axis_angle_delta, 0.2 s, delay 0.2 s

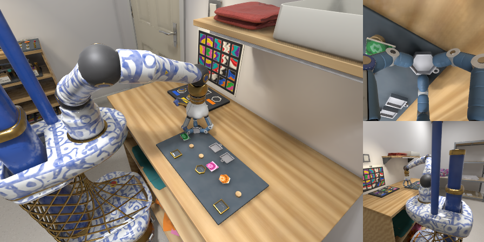R 443 -250 15, 0 -1 -100, 100 0 0, 32, tips 0 -25 132, 21 11 132, -21 11 133. Base. Camera 66 -732 556, 42 66 -63, 84 -55 -2

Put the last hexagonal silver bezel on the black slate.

position: 1.2 0.7 2.6; gripper: 1.7; thumb: 0.0 0.6 -0.3; index: -0.9 -0.5 -0.5; middle: 1.0 -0.5 -0.5
